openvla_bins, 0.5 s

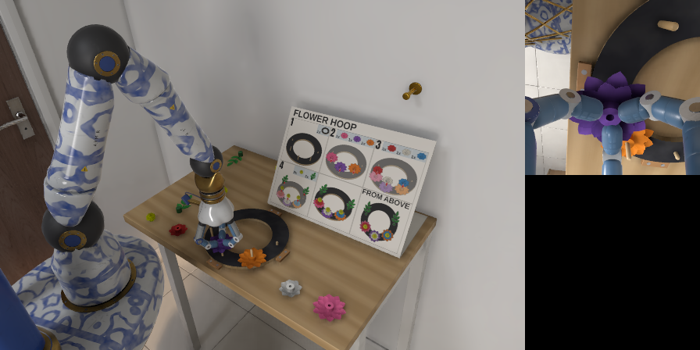R -105 176 1059, 8 83 55, 86 -34 38, 15, tips 0 -18 132, 12 7 132, -12 7 131. Base. Camera 777, -8 -83 -56

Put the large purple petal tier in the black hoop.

129 148 142 128 128 128 1 128 128 128 128 128 128 128 128 128 128 128 128
